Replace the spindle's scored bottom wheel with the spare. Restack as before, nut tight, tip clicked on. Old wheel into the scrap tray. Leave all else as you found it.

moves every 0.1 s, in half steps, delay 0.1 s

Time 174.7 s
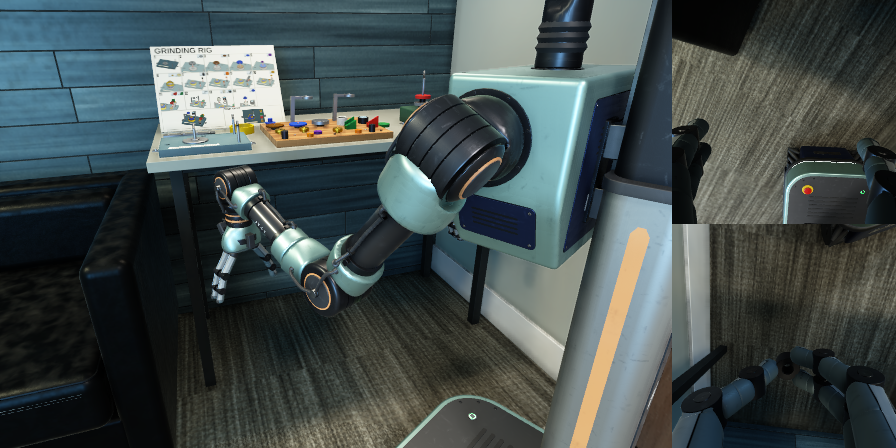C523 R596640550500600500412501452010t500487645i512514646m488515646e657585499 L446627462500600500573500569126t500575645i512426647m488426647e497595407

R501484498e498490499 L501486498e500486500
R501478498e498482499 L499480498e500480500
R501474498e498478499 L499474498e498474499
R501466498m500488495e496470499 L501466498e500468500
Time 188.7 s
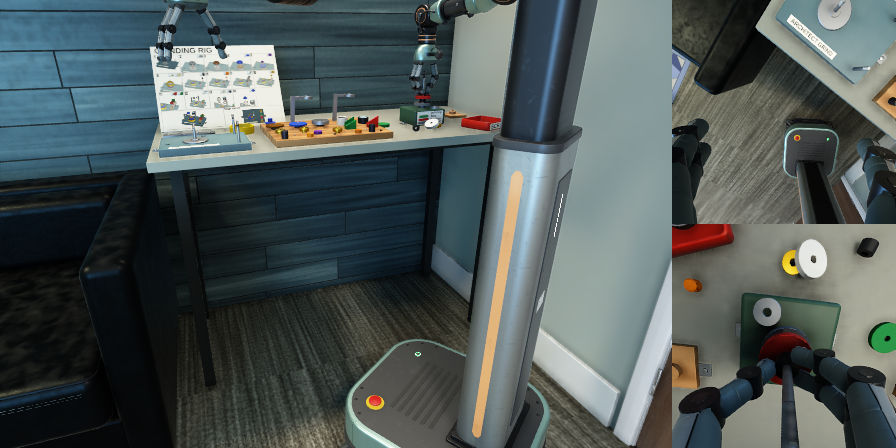C523 R578541640500600500411500455014t500484645i512515646m488516646e616464572 L422506502500600500563500578126t500575645i512426647m488426647e481474455

Rt500493500i500507501m500507501
Ri500505501m500504501
hold
hold
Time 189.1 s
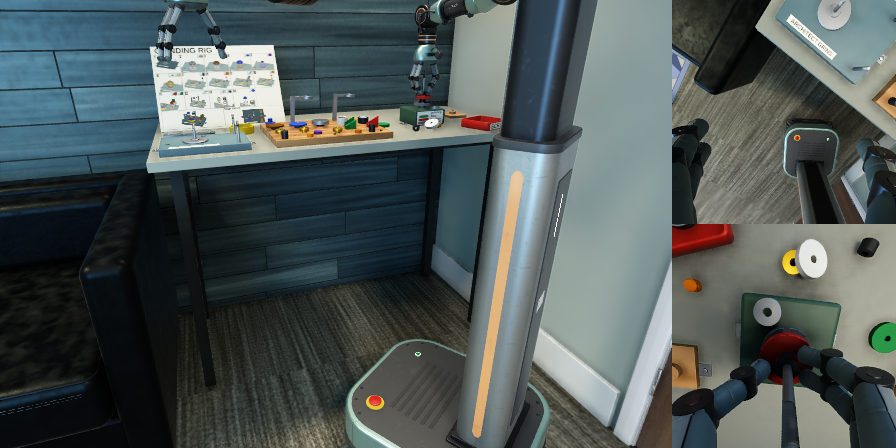C523 R578541640500600500411500455026t500478645i512521646m488522647e616464572 L422506502500600500563500578126t500575645i512426647m488426647e481474455

hold
hold
R501484496
R499470498500498500500t500496500i500504500m500504500
R493466502500494500500t500487500i500513500m500512500
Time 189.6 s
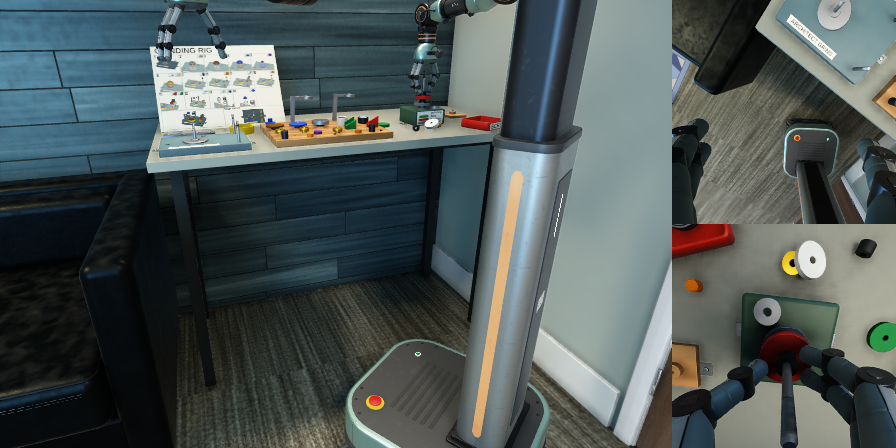C523 R578539640500600500411500454028t500477645i512522647m488522647e617464572 L422506502500600500563500578126t500575645i512426647m488426647e481474455

R484472506500488500500t500484500i500516500m500516500
R469488512500478500500i500513500
R456506514500470500500
R453516505500468500500
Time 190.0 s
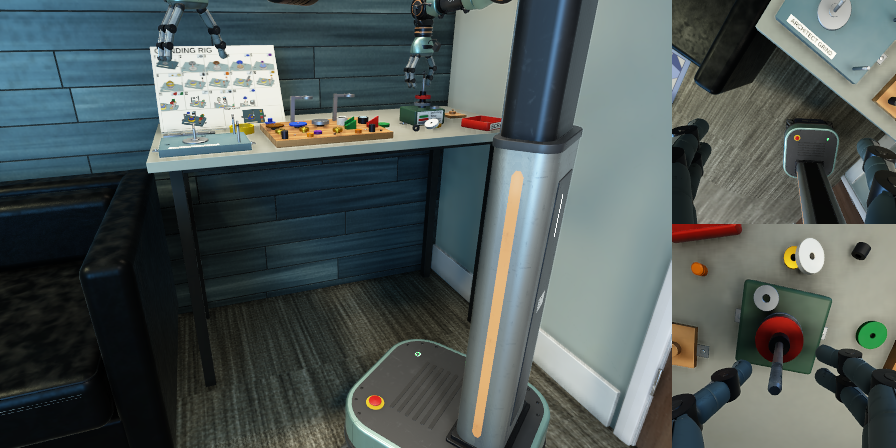C523 R574536643500600500417500444058t500462645i512537647m488537647e615463574 L422506502500600500563500578126t500575645i512426647m488426647e480474455

R456518493500468500500
R462518480500466500500t500499500
R462520472502464501500
R460522467502464501500
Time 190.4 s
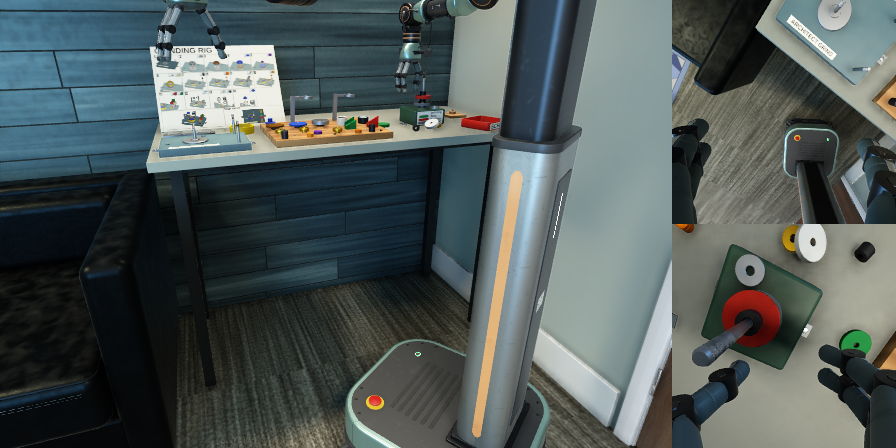C523 R564540641500600500433500426061t500460645i512539647m488538647e605466574 L422506502500600500563500578126t500575645i512426647m488426647e481474455

R458524466500464500500
R455522468500466500500
R455522468500466500500
R455522468500464500500
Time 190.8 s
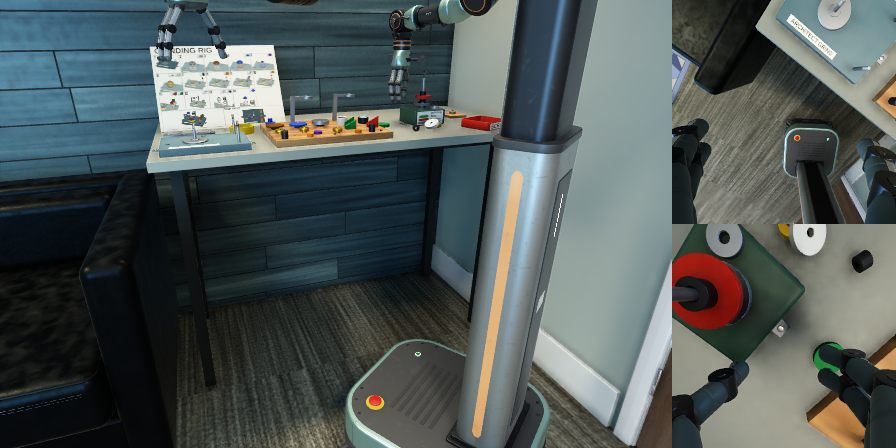C523 R555546635500600500455500411061t500460645i512539647m488538647e599471570 L422506502500600500563500578126t500575645i512426647m488426647e481474455

R458524466500464500500
R460524467500464500500
R462522468502466501500
R463520470502470501500
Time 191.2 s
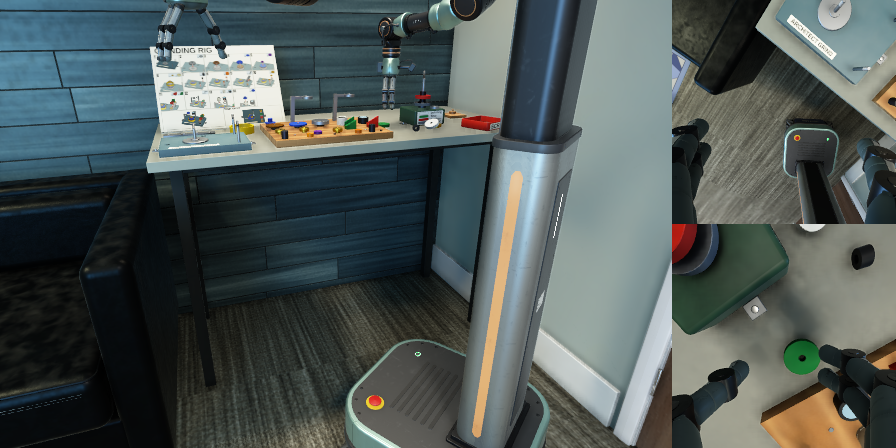C523 R546551628500600500480500402061t500460645i512539647m488538647e592474566 L422506502500600500563500578126t500575645i512426647m488426647e481474455

R468516476500474500500
R483508487500486500500
L501498498
R501498496
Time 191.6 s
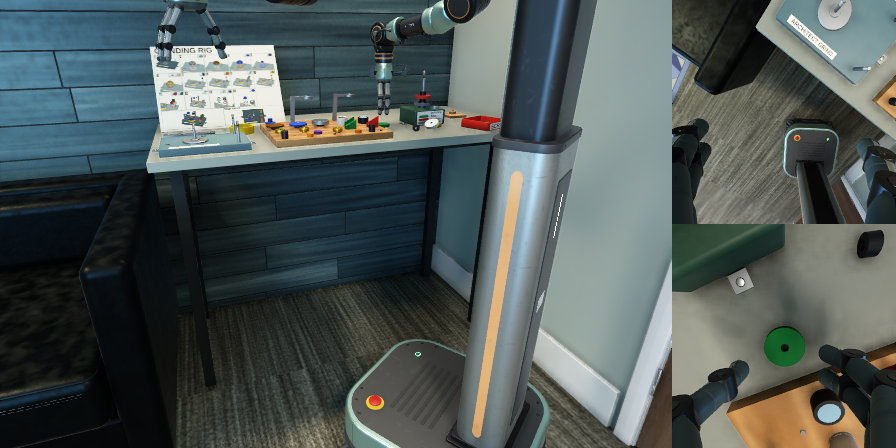C523 R541554625500600500495500400061t500460645i512539647m488538647e587476563 L422506502500600500563500578126t500575645i512426647m488426647e481474455

hold
R501500496
R503516497
R502532499
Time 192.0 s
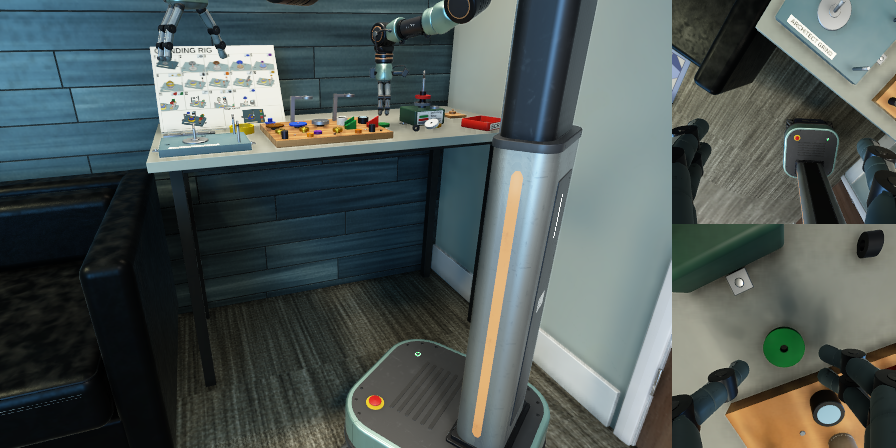C523 R541555625500600500495500400061t500460645i512539647m488538647e587476563 L422506502500600500563500578126t500575645i512426647m488426647e481474455

R501538498
R501536498
R502526499
R502514499
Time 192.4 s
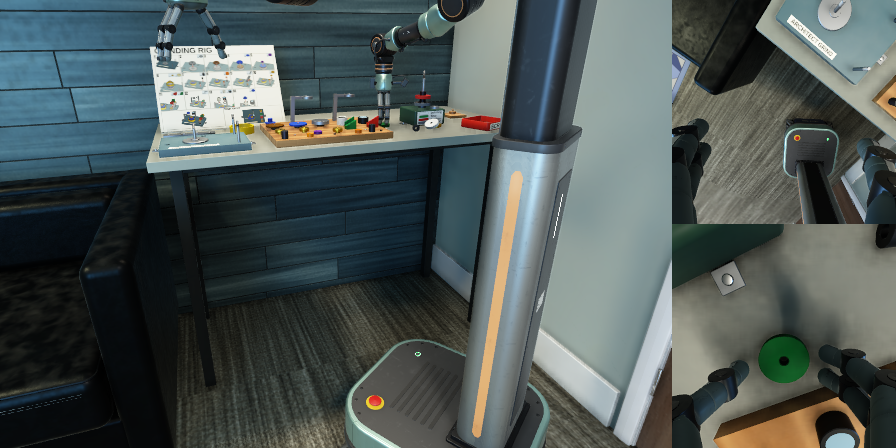C523 R541563625500600500495500400061t500460645i512539647m488538647e583476563 L422506502500600500563500578126t500575645i512426647m488426647e481474455

R501508498
R501506498
hold
R501500496
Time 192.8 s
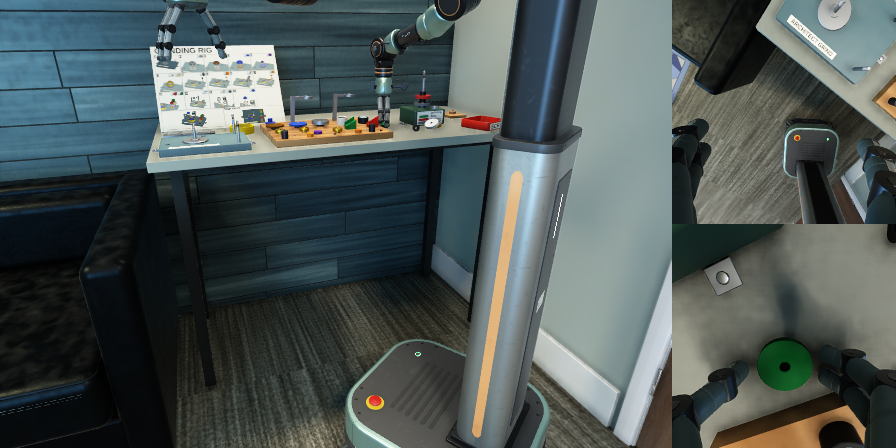C523 R541565625500600500495500400062t500460645i512539647m488538647e581475564 L422506502500600500563500578126t500575645i512426647m488426647e481474455

Rm500501500
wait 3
Rt500504500i500496500m500496500
Rt500505500i500495500m500495500
Rt500505500
R502498499500500500500t500505500i500495500m500495500
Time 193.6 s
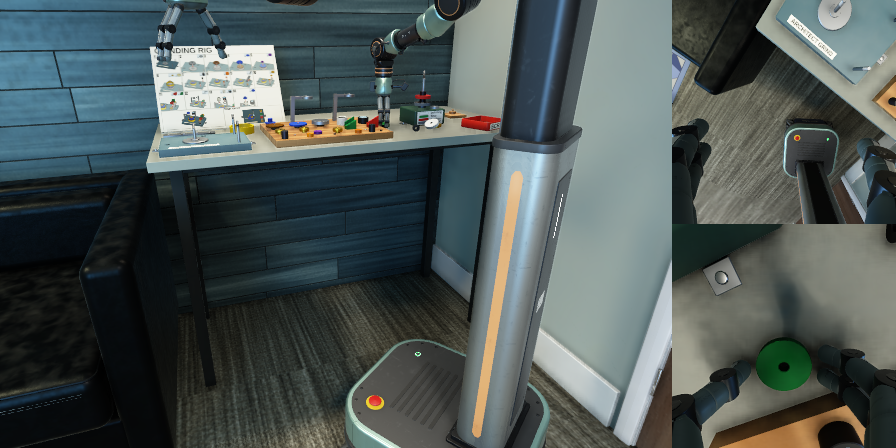C523 R541566625500600500495500400057t500463645i512537647m488537647e581475564 L422506502500600500563500578126t500575645i512426647m488426647e481474455

Rt500505500i500495500m500495500
Rt500505500i500495500m500495500
Rt500505500i500495500m500495500
Rt500505500i500495500m500495500
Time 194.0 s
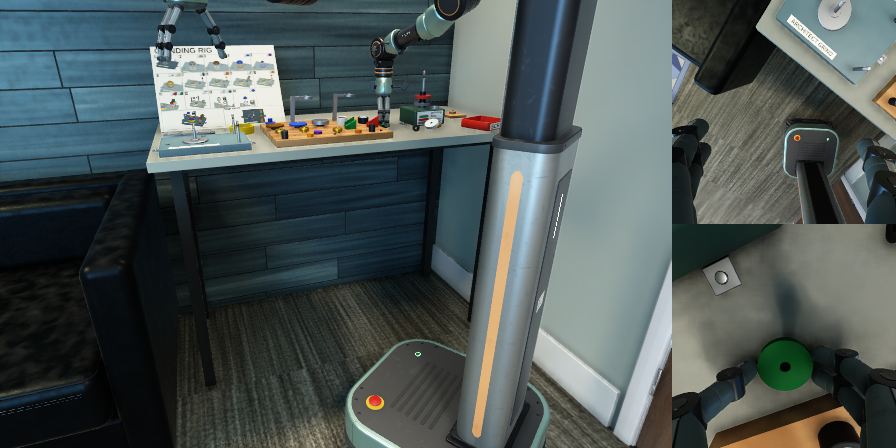C523 R541566625500600500495500400047t500468646i512532647m488532647e581475564 L422506502500600500563500578126t500575645i512426647m488426647e480474455

Rt500499500i500499500m500500499
Rt500505499i500497499m500496499
Rt500511497i500493498m500493498
Rt500515496i500490498m500490498
Rm500490498
Ri500490498m500489498
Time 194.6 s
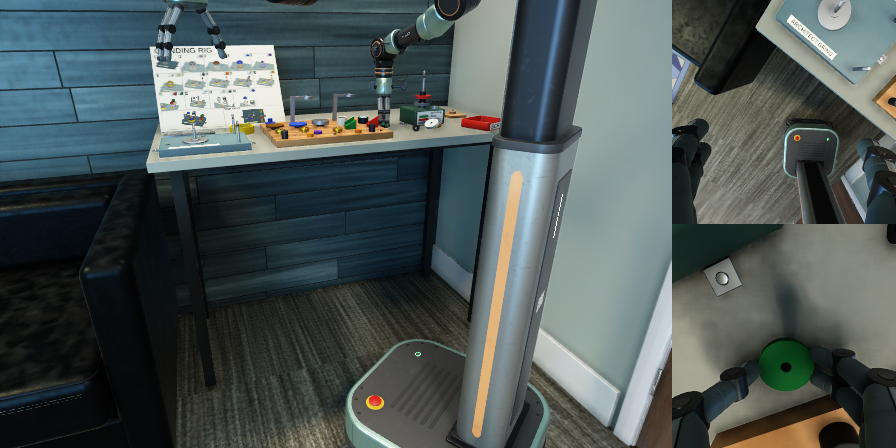C523 R541566625500600500495500400042t500471645i512530646m488530646e581475564 L422506502500600500563500578126t500575645i512426647m488426647e481474455

hold
R501498498
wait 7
R502494499
R502488499
R502482499
R501482498
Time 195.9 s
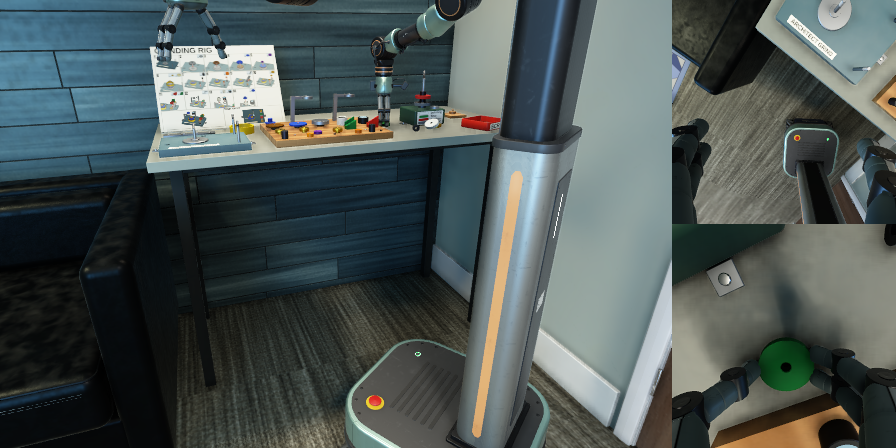C523 R541564625500600500495500400042t500471645i512530646m488530646e582475564 L422506502500600500563500578126t500575645i512426647m488426647e481474455

R501488496
hold
hold
hold
R501490498
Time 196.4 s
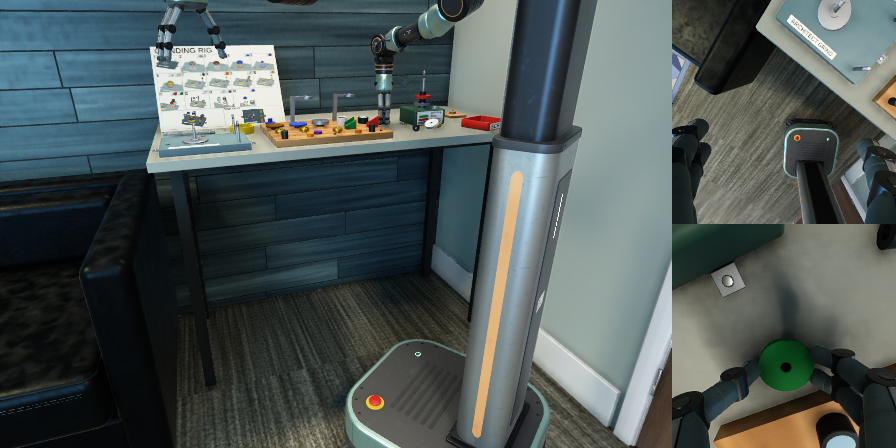C523 R541563625500600500495500400042t500471645i512530646m488530646e583475563 L422506502500600500563500578126t500575645i512426647m488426647e481474455

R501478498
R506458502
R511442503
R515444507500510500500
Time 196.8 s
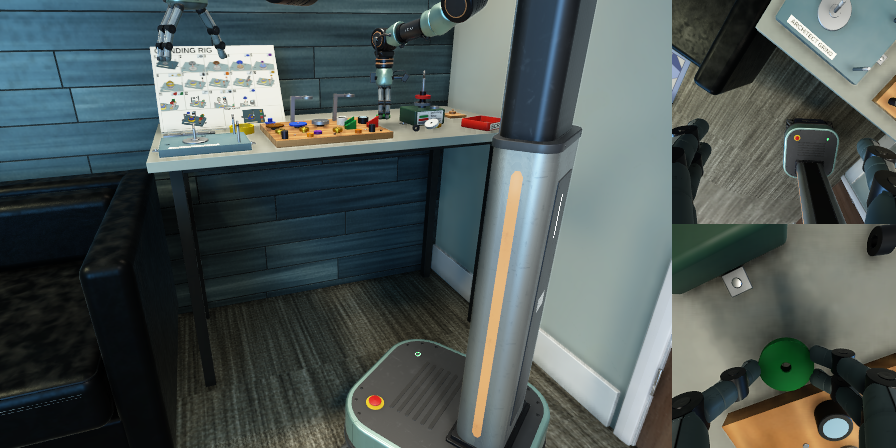C523 R541557625500600500495500400042t500471645i512530646m488530646e586476563 L422506502500600500563500578126t500575645i512426647m488426647e481474455

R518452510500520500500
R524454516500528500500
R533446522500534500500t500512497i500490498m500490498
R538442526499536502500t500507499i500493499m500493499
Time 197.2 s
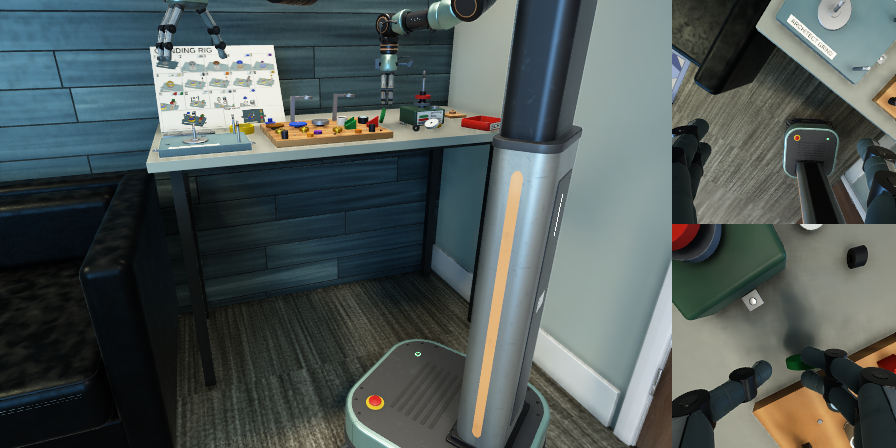C523 R546546628500600500480500402022t500482642i512522645m488521644e592475565 L422506502500600500563500578126t500575645i512426647m488426647e481474455

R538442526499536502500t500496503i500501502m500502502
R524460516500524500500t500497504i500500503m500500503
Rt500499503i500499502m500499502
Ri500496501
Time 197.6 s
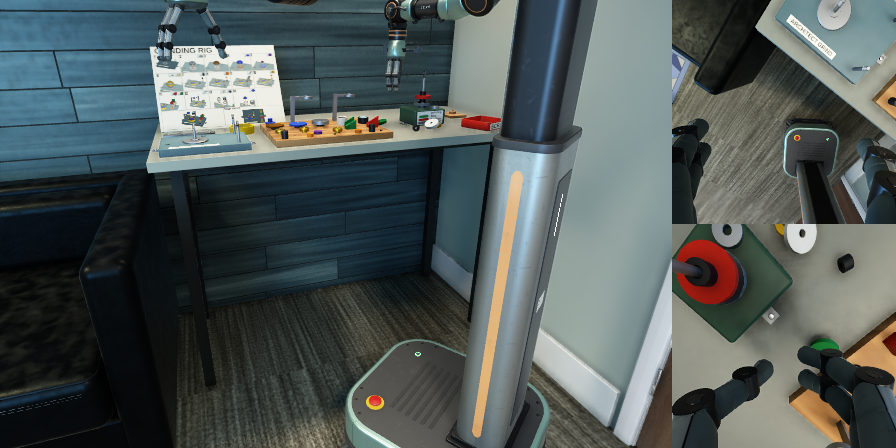C523 R552537633500600500460500408021t500482645i512520647m488520646e600471569 L422506502500600500563500578126t500575645i512426647m488426647e480474455

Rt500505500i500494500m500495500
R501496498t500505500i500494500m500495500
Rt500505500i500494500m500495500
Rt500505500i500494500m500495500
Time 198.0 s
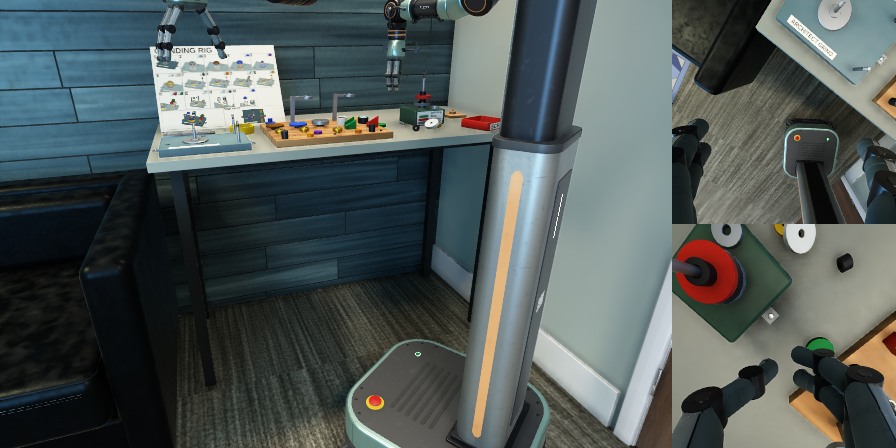C523 R552537633500600500460500408010t500487645i512514647m488515647e600471569 L422506502500600500563500578126t500575645i512426647m488426647e480474455

R501498496t500505500i500494500m500495500
Rt500500501i500500499m500499500
R492506491500492500500t500487500i500511500m500510500
R482518484500478500500t500478500i500521500m500519500
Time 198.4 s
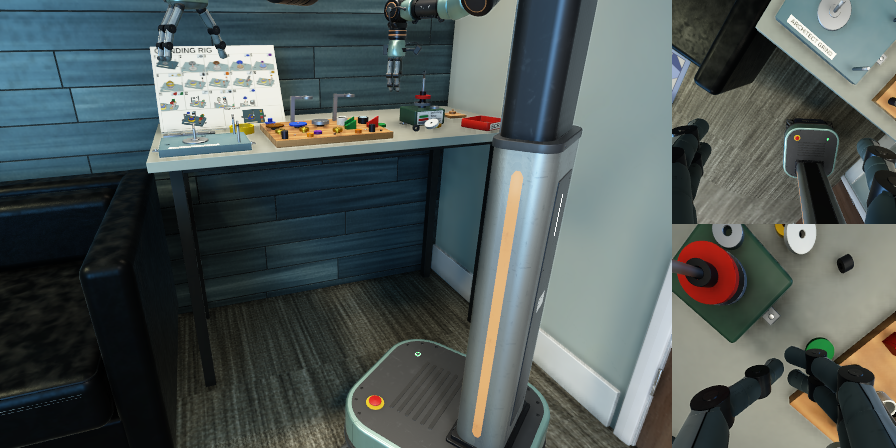C523 R552537633500600500461500408003t500490646i512509647m488511647e600471569 L422506502500600500563500578126t500575645i512426647m488426647e481474455

R475526480500470500500t500473499i500526500m500525500
R471530477502466501500t500480500i500521500m500520500
R471532477502464501500
R474532475500464500500
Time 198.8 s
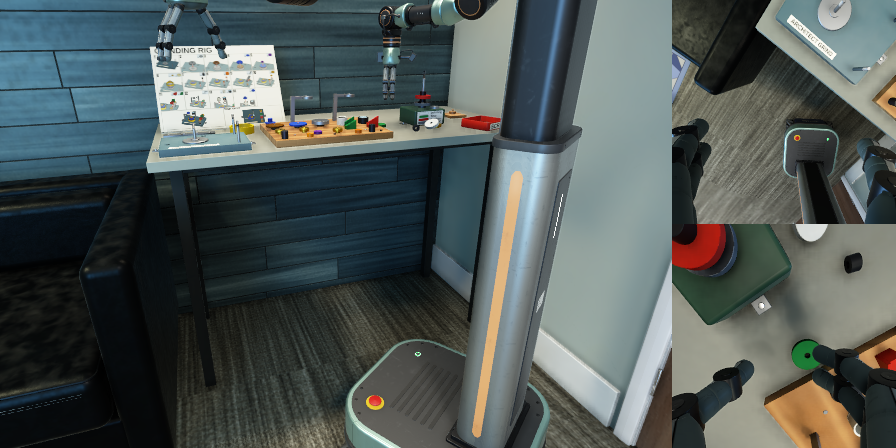C523 R546544629500600500482500402056t500463646i512535647m488535647e595474567 L422506502500600500563500578126t500575645i512426647m488426647e481474455

R471532477500462500500
R471532477500464500500
R473530477500466500500
R475526480500468500500
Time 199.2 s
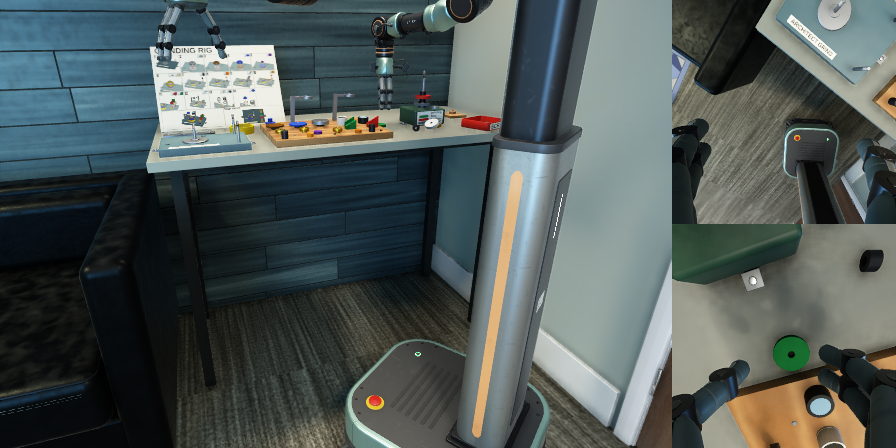C523 R540551625500600500509500400061t500460646i512539647m488538647e589476563 L422506502500600500563500578126t500575645i512426647m488426647e481474455

R483516487502478501500
R494506492
hold
hold
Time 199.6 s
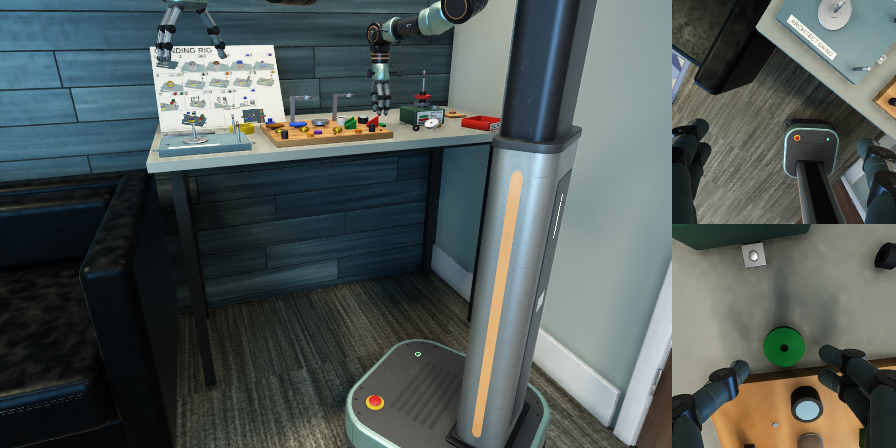C523 R537554623500600500522500402061t500460646i512539647m488538647e585477562 L422506502500600500563500578126t500575645i512426647m488426647e481474455

hold
R501516498
R501534498
R501540498
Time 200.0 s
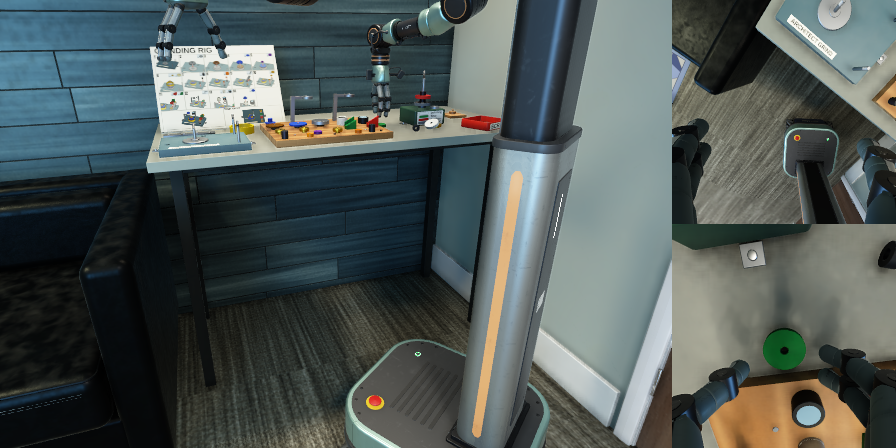C523 R537557623500600500522500402061t500460646i512539647m488538647e585477562 L422506502500600500563500578126t500575645i512426647m488426647e481474455

R500534500
R501526498
R501512498
R503508497
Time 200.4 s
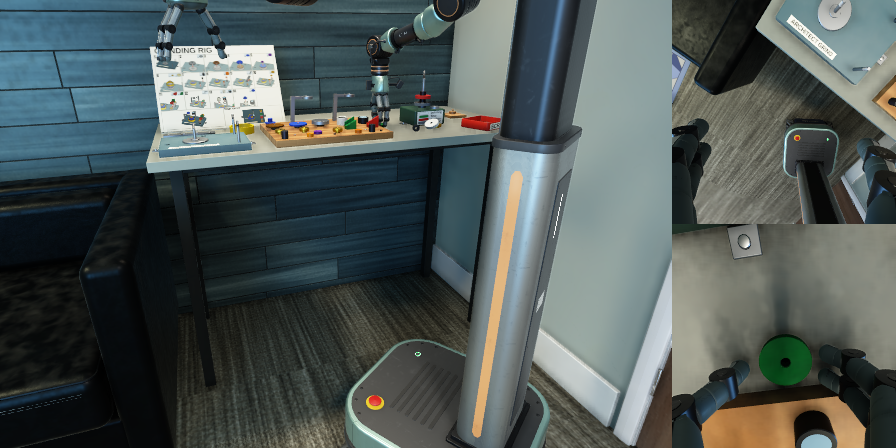C523 R537564623500600500522500402061t500460646i512539647m488538647e580476562 L422506502500600500563500578126t500575645i512426647m488426647e481474455

R501506498
hold
R501500498
hold
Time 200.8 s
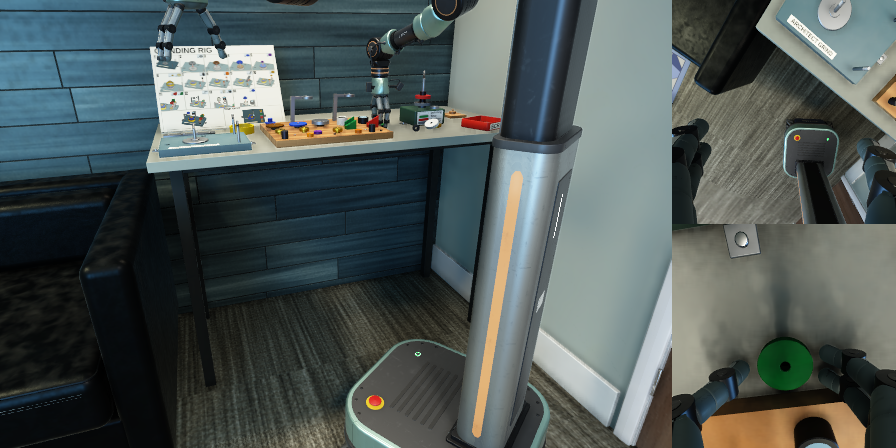C523 R537565623500600500522500402062t500460646i512539647m488539647e579475563 L422506502500600500563500578126t500575645i512426647m488426647e481474455

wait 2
R501498496t500504500i500496500m500496500
Rt500505500i500495500m500495500
Rt500505500i500495500m500495500
Rt500506500i500495500m500495500
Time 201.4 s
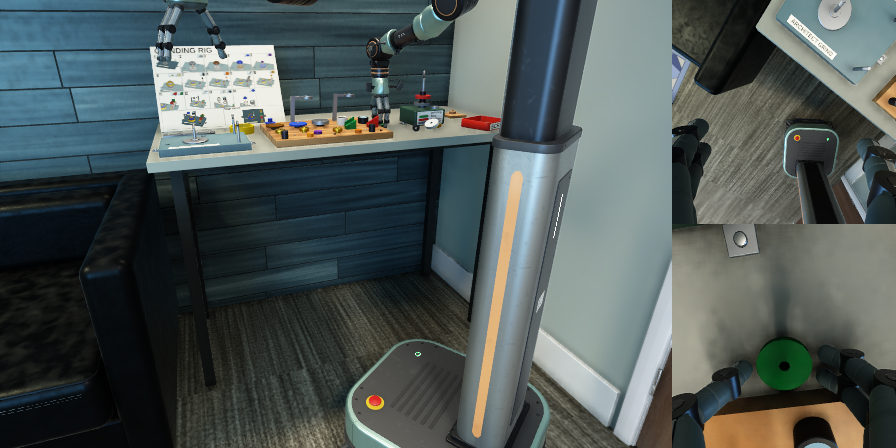C523 R537565623500600500522500402055t500464646i512537647m488536647e579475563 L422506502500600500563500578126t500575645i512426647m488426647e480474455

Rt500506500i500495500m500495500
Rt500506500i500495500m500495500
Rt500506500i500495500m500495500
Rt500506500i500495500m500495500
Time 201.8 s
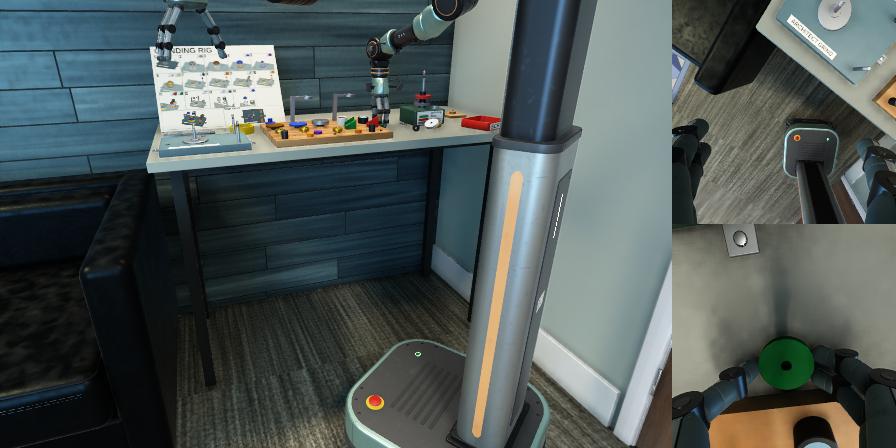C523 R537565623500600500522500402045t500470646i512532647m488531647e579475563 L422506502500600500563500578126t500575645i512426647m488426647e480474455

Rt500504499i500498500m500498500
Rt500509497i500495498m500494498
Rt500513496i500491498m500490498
Rt500514496i500489498m500489498
Rt500514496m500489498
Ri500489498
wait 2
R501492498
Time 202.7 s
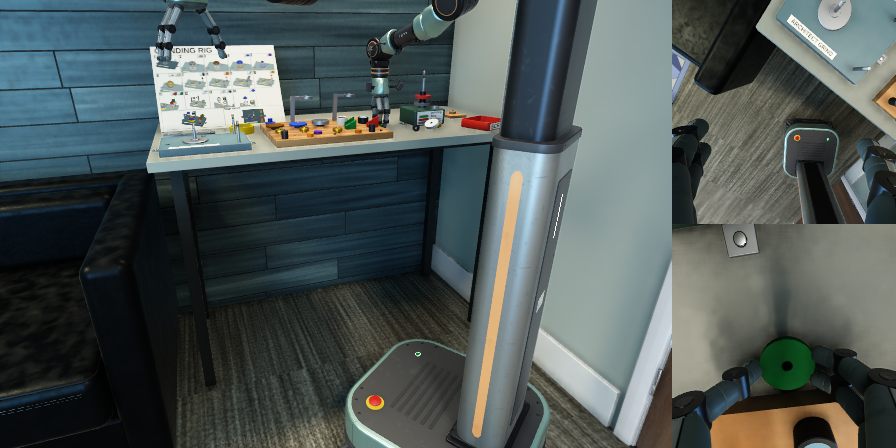C523 R537565623500600500522500402041t500472646i512531647m488530647e579475563 L422506502500600500563500578126t500575645i512426647m488426647e481474455

R501486498
R502484499
R502484499
R501488496
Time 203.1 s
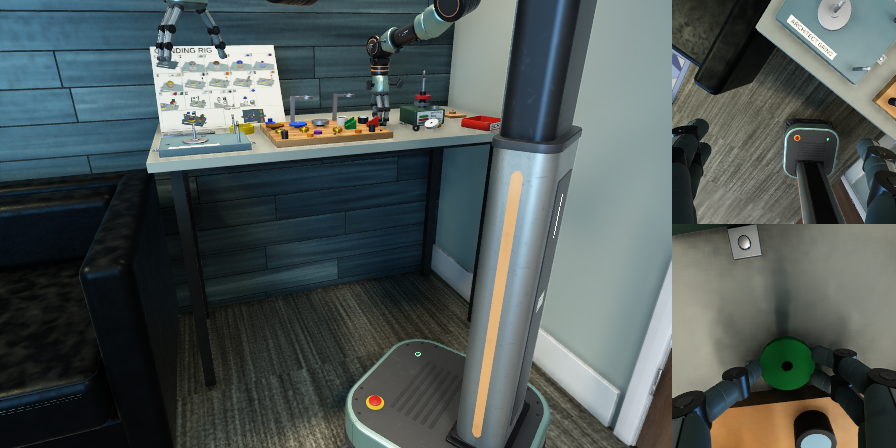C523 R537563623500600500522500402041t500472646i512531647m488530647e581476562 L422506502500600500563500578126t500575645i512426647m488426647e481474455

hold
hold
hold
R501490498
R502478499
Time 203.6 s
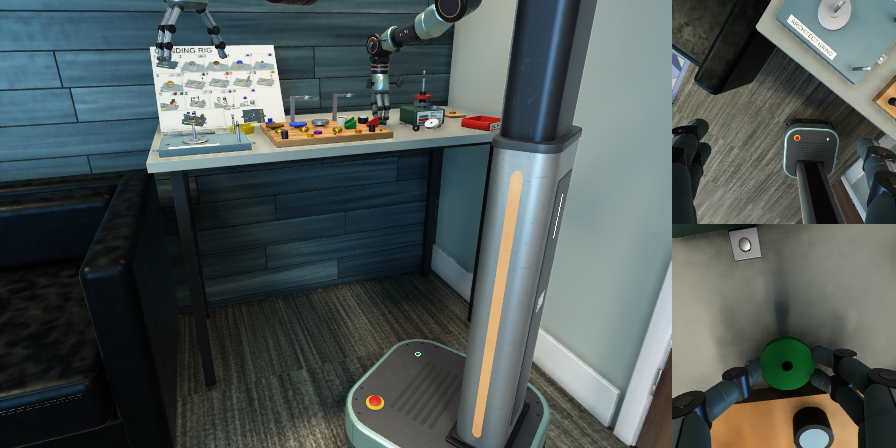C523 R537562623500600500522500402041t500472646i512531647m488530647e581476562 L422506502500600500563500578126t500575645i512426647m488426647e481474455

R506458500
R512444502500502500500
R516446503500510500500
R517458505500520500500
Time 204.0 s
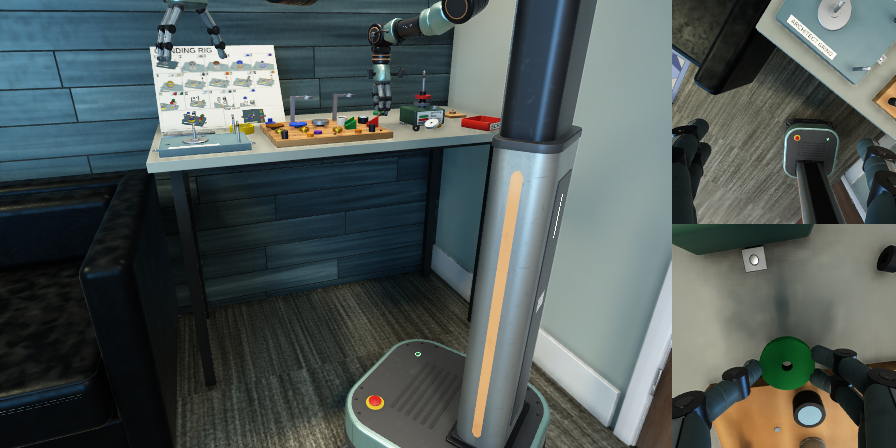C523 R538554624500600501520501402041t500472646i512531647m488530647e586477562 L422506502500600500563500578126t500575645i512426647m488426647e481474455

R523462507498528499500
R528460511498534499500
R534456512500536500500
R536454513500536500500
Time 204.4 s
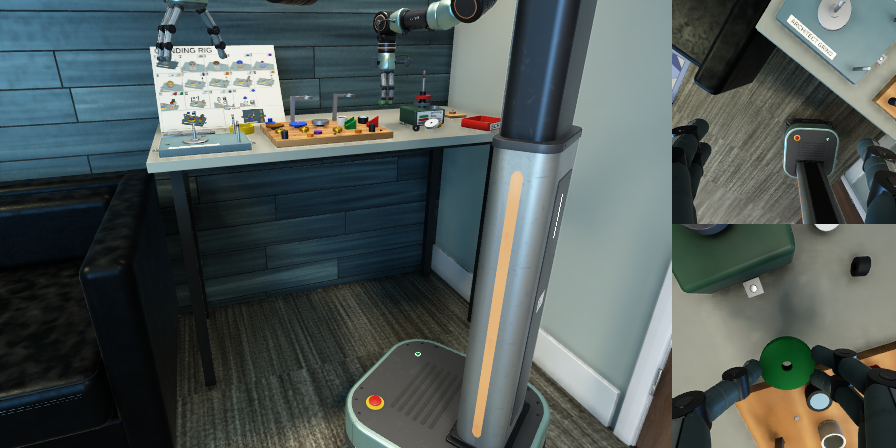C523 R543546626500600500499500400041t500472646i512531647m488530647e592476564 L422506502500600500563500578126t500575645i512426647m488426647e481474455

R538452513500536500500
R538454512500536500500
R538452513500538500500
R538452513500536500500
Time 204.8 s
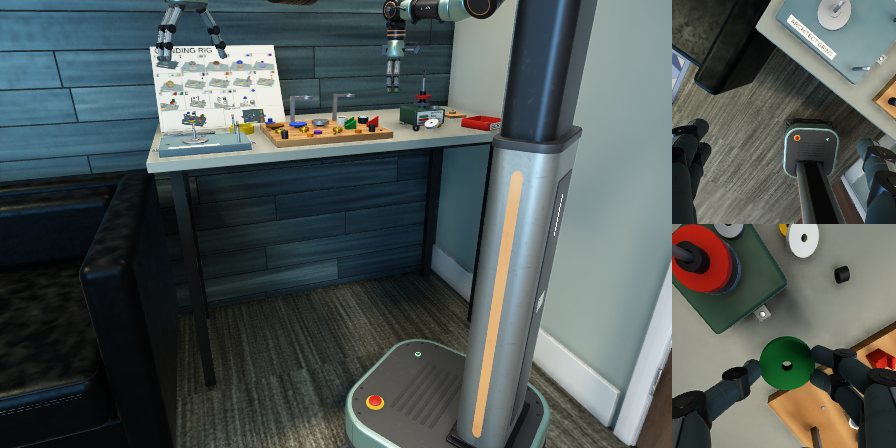C523 R551536629500600500472500404041t500472646i512531647m488530647e601473567 L422506502500600500563500578126t500575645i512426647m488426647e480474455

R536454513500536500500
R538452512500536500500
R536452511500536500500
R534456510500536500500
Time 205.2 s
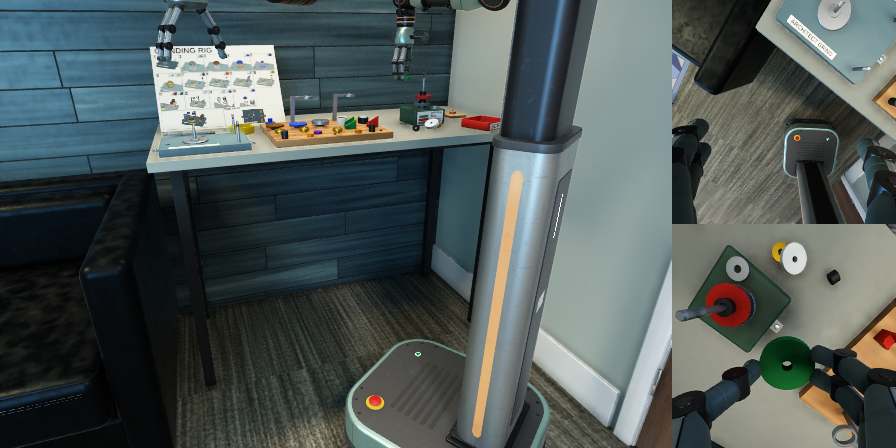C523 R559526632500600500448500415041t500472646i512531647m488530647e610467571 L422506502500600500563500578126t500575645i512426647m488426647e480474455

R531464509500536500500
R528472511500536500500
R534476512500534500500
R543478515500532500500
